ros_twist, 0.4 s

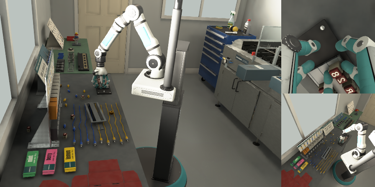R 466 -8 42, -8 15 -98, 47 -86 -17, 52, tips 0 -35 146, 33 -11 146, 19 28 146, -20 27 146, -33 -11 146. Base. Camera -221 1751 883, 19 -89 -42, -97 -24 8

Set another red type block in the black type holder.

twist: {linear: {x: -0.001, y: 0.004, z: 0.005}, angular: {x: 0.00, y: 0.00, z: 0.00}}
gripper: {position: 0.088}
thumb: {thumb_x: 0.000, thumb_y: -0.034, thumb_z: 0.000}
index: {index_x: 0.034, index_y: -0.011, index_z: 0.000}
middle: {middle_x: 0.021, middle_y: 0.026, middle_z: 0.000}
ring: {ring_x: -0.028, ring_y: 0.032, ring_z: 0.001}
little: {little_x: -0.035, little_y: -0.011, little_z: 0.000}
cmd_vel: {linear: {x: 0.000, y: 0.000}, angular: {z: 0.000}}
